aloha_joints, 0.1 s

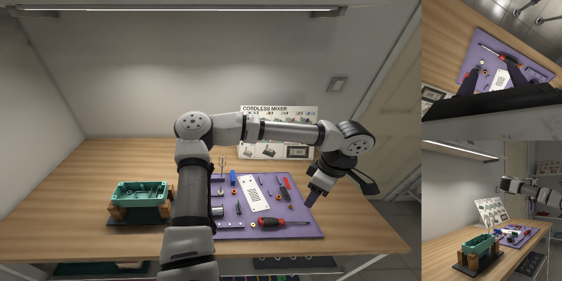R joints 4 106 85 109 73 89 37, 466 -405 197, 0 0 -100, -49 87 0, 64. Torso joints 681. Base. Camera 255 -21 637, 78 -19 -60, -24 -97 0
[0.077, 1.850, 1.481, 1.899, 1.274, 1.561, 0.647, 0.58, 0.681, 0.000, 0.000, 0.000]

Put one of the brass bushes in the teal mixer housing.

[0.086, 1.824, 1.580, 1.855, 1.335, 1.490, 0.408, 0.25, 0.681, 0.000, 0.000, 0.000]
